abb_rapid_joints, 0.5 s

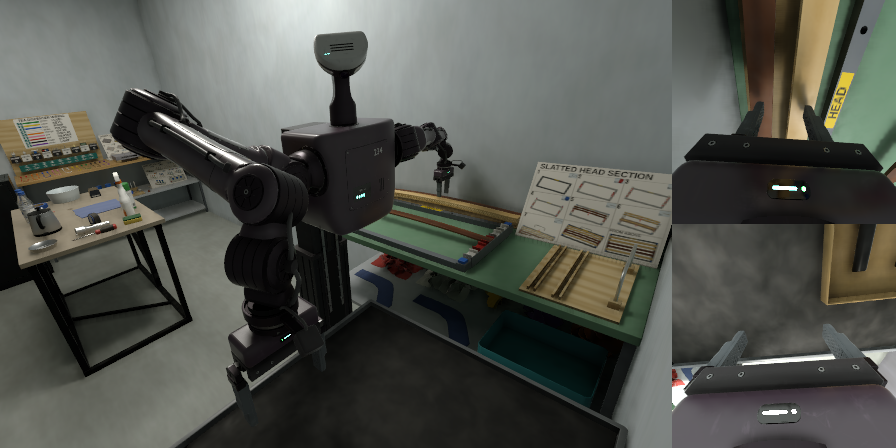R joints -4 124 -7 107 -69 29 111, 387 -474 1043, 0 0 -100, 0 -100 0, 110. L joints 108 105 106 14 76 31 -33, -99 789 876, 0 -1 -100, 1 -100 1, 57. Torso joints 734. Base. Camera 708 -633 1441, -69 60 -40, 68 72 -9
T_ROB_R: MoveAbsJ [-3.8,123.6,-6.9,106.7,-68.9,28.9,111.2], vmax, fine, tool0;
T_ROB_R: g_MoveTo 110.0;
T_ROB_L: MoveAbsJ [107.9,105.1,105.6,14.3,76.2,30.7,-33.4], vmax, fine, tool0;
T_ROB_L: g_MoveTo 56.6;
Set_torso [734.4];
Set_base [0.0,0.0,0.0];

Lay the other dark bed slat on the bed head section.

T_ROB_L: MoveAbsJ [107.6,110.1,142.4,10.9,52.0,63.3,-57.2], vmax, fine, tool0;
Set_base [-0.1,0.0,0.0];
